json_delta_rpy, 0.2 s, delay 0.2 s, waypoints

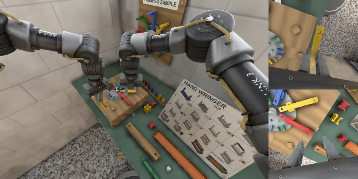R 541 15 197, 0 1 -100, -7 -100 -1, 46. L 484 187 200, -11 8 -99, -73 67 13, 13. Base. Head 0 47. Camera 130 1 666, 68 0 -73, 0 -100 0

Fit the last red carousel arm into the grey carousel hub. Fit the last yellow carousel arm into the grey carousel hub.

{"right": {"position": {"x": 0.3, "y": -0.1, "z": -0.4}, "rotation": {"roll": -0.1, "pitch": 0.0, "yaw": 0.1}}, "left": {"position": {"x": 107.6, "y": 13.2, "z": 0.0}, "rotation": {"roll": 0.0, "pitch": -0.6, "yaw": 25.6}, "grip": 0.00}, "base": {"forward": 0.3, "left": 0.0, "turn_left": 0.0}, "head": {"pan": 0.3, "tilt": 0.0}}
